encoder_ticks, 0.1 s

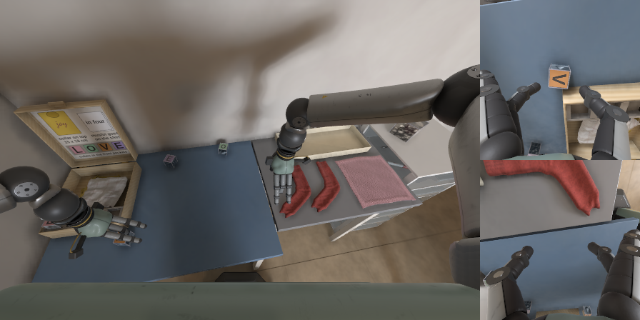R joints 99 29 -119 103 -62 6 -24, 499 -137 948, -3 6 -100, -99 -11 3, 90, tips 0 -54 145, 23 99 132, 0 53 146, -23 103 129. L joints 93 91 -118 126 -69 -14 32, 304 431 913, -1 -1 -100, 1 100 -1, 63, tips 0 41 145, 23 -101 131, 0 -40 147, -23 -102 129. Torso joints 827. Base. Head 0 52. Camera 129 2 1547, 61 0 -79, 0 -100 0
3180,2383,692,3216,1346,2113,1771,90,0,-54,145,23,99,132,0,53,146,-23,103,129,3102,3087,703,3484,1261,1885,2407,63,0,41,145,23,-101,131,0,-40,147,-23,-102,129,827,0,0,2048,2048,2640

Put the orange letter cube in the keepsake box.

3180,2383,692,3216,1346,2113,1771,90,0,-54,145,23,103,128,0,53,146,-23,103,129,3095,3080,699,3479,1270,1879,2403,64,0,42,145,23,-103,128,0,-40,147,-23,-102,129,827,0,0,2048,2048,2641
